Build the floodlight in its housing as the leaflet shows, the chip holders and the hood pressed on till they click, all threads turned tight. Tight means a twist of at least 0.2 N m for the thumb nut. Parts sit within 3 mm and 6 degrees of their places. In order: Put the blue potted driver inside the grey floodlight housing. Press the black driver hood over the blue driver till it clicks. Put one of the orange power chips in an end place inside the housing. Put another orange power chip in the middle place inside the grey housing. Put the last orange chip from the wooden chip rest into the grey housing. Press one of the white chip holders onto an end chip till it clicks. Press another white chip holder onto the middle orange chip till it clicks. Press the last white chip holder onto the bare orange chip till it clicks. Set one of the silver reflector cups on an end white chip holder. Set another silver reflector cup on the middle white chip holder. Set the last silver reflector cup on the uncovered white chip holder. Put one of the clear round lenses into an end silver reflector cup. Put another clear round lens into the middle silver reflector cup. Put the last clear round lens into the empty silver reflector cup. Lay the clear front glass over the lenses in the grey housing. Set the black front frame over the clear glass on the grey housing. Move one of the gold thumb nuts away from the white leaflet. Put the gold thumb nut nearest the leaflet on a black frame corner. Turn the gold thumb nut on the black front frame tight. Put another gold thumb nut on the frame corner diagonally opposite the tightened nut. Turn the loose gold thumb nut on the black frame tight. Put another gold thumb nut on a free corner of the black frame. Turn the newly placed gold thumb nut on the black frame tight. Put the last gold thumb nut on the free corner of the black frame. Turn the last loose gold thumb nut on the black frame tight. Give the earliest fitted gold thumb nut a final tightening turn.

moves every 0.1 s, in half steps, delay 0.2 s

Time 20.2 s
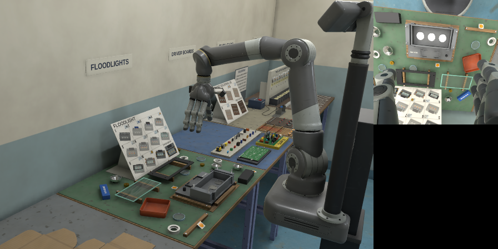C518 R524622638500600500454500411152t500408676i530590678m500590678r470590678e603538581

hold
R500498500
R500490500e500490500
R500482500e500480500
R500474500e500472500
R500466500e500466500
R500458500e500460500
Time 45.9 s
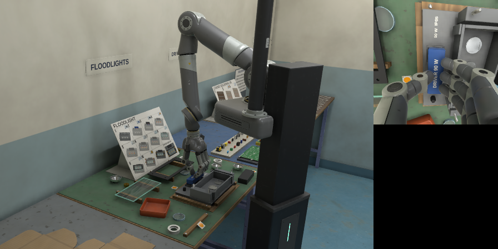C518 R520687649510599496586490449011t500485676i530519678m500518678r470518678e510520664

R499502498497500503500
R501502502495500504500
R500500504495500502500
R497500503499500503500
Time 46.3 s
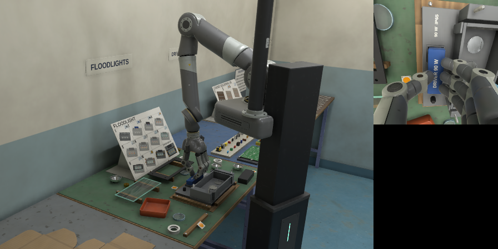C518 R520688649509599495586490450011t500485676i530519678m500518678r470518678e510521665

R502502499504500509500
R508506499508500514500
R508508499506500513500
R504510498504500509500
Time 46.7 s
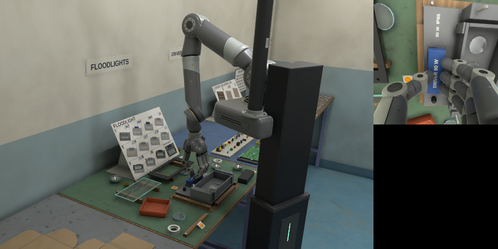C518 R520689649504600496586494450011t500485676i530519678m500518678r470518678e514522672

hold
hold
hold
R500500500r500493497
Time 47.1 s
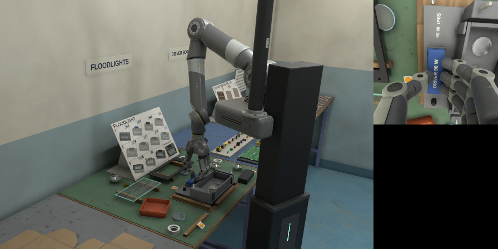C518 R521690649499600499586500450011t500485676i530519678m500519678r470518678e520527681

Rt500508496i500496498m500495498r500495498
Rt500500498i500499499m500499499r500499499
Rt500494500i500501500m500501500r500501500
Rt500493500m500502500r500502500
Rt500493501i500502501
Rt500496500
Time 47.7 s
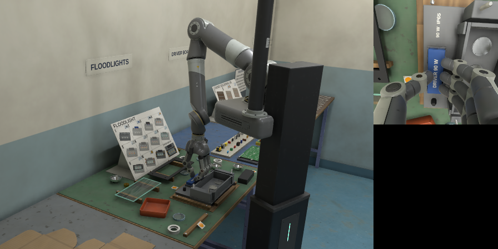C518 R521690649499600499586500450013t500483675i530519678m500519678r470518678e520527681

Rt500499500i500501500
R502498499
R502488499
R501474502t500496500i500504500m500504500r500504500e500468480
R505464511t500493500i500507500m500507500r500507500e507454477
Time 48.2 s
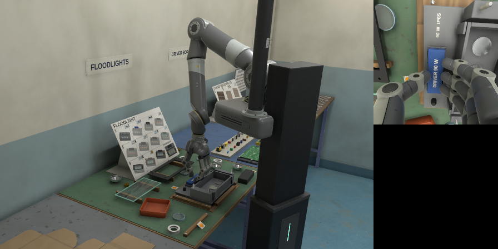C518 R521690649499600499586500450019t500478676i530520678m500520678r470520678e521527681

R513458520t500493500i500507500m500507500r500507500e521448484
R535460539e545450504
R561464554500498500500e567458523
R582474560500496500500e583470539
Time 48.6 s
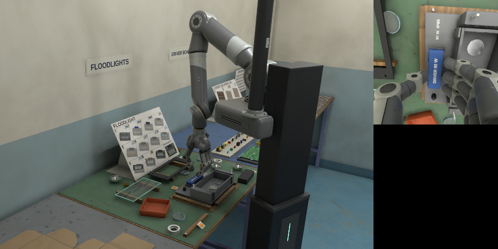C518 R522683651499600499586500450029t500473676i530525678m500526678r470525678e523518678

R595484560e593482546
R600494558501498497500e598494548
R604502552501496497500e602500546
R606508547e602506542
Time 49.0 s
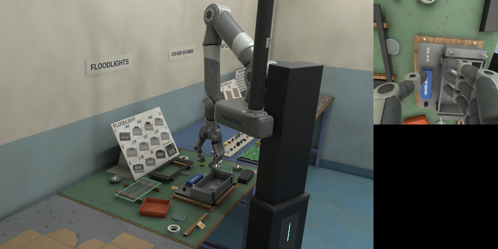C518 R539677664499600499587501451034t500471676i530527678m500528678r470527678e541511686

R608512541500498500500e601512536
R611516533502498499500
R609520523502496499500
R593520513
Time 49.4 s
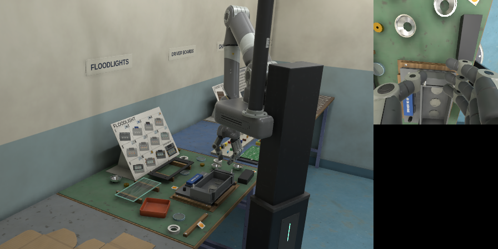C518 R562678675499600499588500453034t500471676i530527678m500528678r470528678e564512695

R576516503
R554512498
R532510499502498499500
R515506500
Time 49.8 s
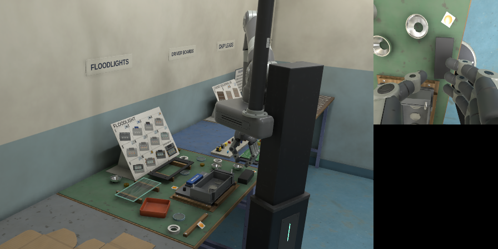C518 R583682678499600499589500455034t500471676i530528678m500528678r470528678e585517700

hold
hold
hold
R500514500499502498500
